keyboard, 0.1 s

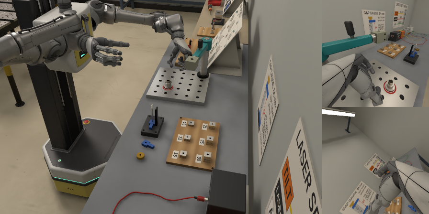R -133 433 918, 99 3 -11, -11 -8 -99, 104, tips 9 -10 133, 25 112 135, 7 113 135, -11 113 131. L 72 673 1209, -34 85 -40, -74 2 67, 26, tips 15 -21 122, 17 -80 123, 6 -47 80, -11 -43 71. Base. Camera 1621, 0 60 80, 100 0 0

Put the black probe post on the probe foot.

L> d8 r8 w21 q4
